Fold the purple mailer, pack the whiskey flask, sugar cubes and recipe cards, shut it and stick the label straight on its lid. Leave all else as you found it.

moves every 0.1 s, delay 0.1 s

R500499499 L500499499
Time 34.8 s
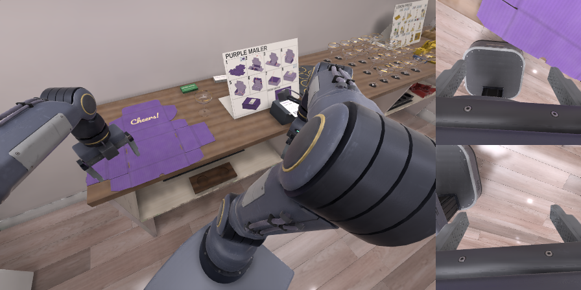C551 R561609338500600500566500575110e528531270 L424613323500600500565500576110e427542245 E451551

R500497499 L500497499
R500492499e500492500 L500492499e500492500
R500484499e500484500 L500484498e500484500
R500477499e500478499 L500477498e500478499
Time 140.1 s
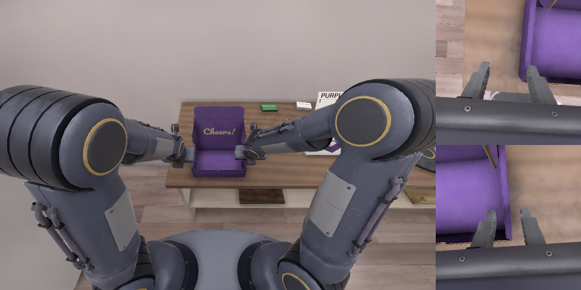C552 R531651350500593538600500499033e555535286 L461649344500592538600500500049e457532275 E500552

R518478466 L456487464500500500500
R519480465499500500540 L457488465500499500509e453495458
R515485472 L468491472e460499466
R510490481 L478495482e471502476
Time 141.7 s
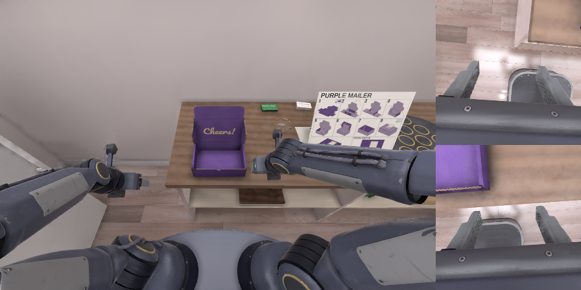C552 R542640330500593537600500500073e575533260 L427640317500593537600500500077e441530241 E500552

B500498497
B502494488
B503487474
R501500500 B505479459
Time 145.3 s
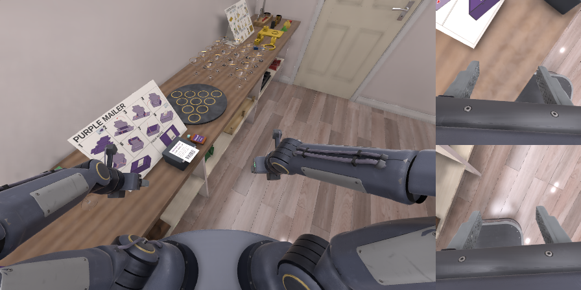C552 R542639330500593537600500500073e574533260 L427640317500593538600500500077e441530241 E500552

hold
R489501511499493500500 L482499497500502500500
R478502524498486499500 L465498494500505500500
R471503533497482498500 L453498493500507500500
R470503533497481499500 L452498494500507500500
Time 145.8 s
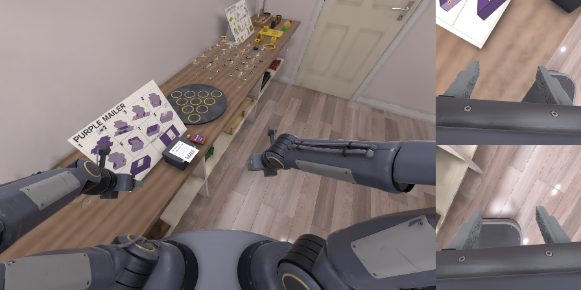C552 R536640337496594535599499513073e568532270 L418639316502593538600500496077e443529246 E500552

R470503532498481500500 L452497493500507500500
R470502533498481500500 L451497492499507501500
R471502532499481500500 L451497492500508501500e475503517
R471502532499481500500 L452498493500508500500e471505514
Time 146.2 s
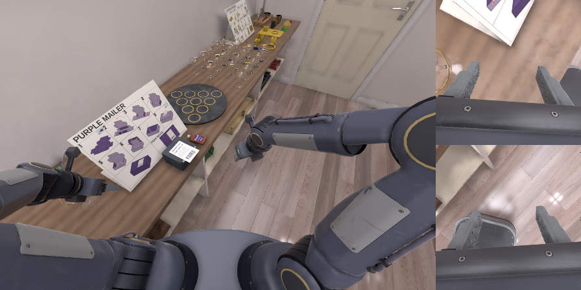C552 R524642350489595529592499539073e563536285 L398638313505593537599500486077e435530253 E500552

R471503532499481501500 L451499495500507500500e464508507
R470503533500481501500 L451500499500506501500
R470502533501481501500 L451500503500506501500
R470502532501481501500 L451501507500507500500e443526478
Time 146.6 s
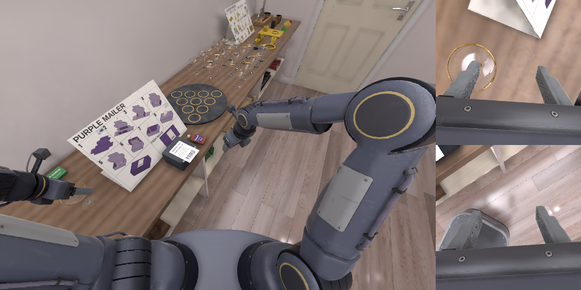C552 R512643364481595523578500562073e560543300 L378638312509593536597500476077e418535253 E500552

R471503532501481502500 L450502512500507500500e438534475
R471503532501482502500 L448503515500506501500e440540480
R472503532502482502500 L450504518500506501500
R472504532502483503497 L450505519500506501500e451545501
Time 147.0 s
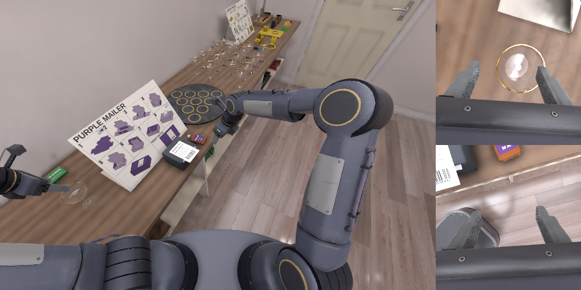C552 R499644378473595518559501581073e557554314 L357640317513593535594499467077e394551246 E500552

R472507529502485503500 L451505519500506501500
R473512525502487502500 L451506519501506501500
R473519520502489502500 L454510518501506501500e464551520
R474524516502492502500 L458515517500505500500
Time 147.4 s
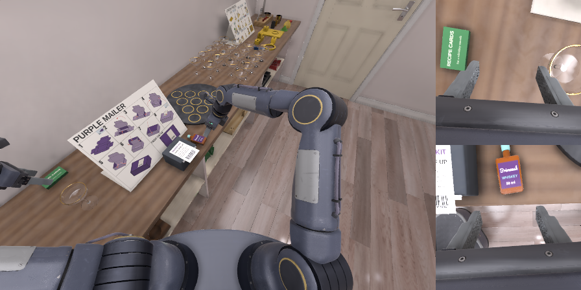C552 R488649390467593514540501592070e551567324 L336643325516593534591500458077e377570251 E500552

R475530511 L463522516500504500500
R477533508501498500500 L469528516e482549529
R485524504 L475534515501501501500
R494510501 L479539514
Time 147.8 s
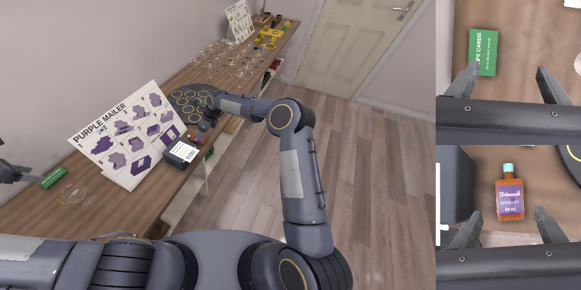C552 R478661394465593512534500594070e543578330 L322653332518593533589499454077e369591263 E500552

R500500499 L488528510
L495512504
hold
hold
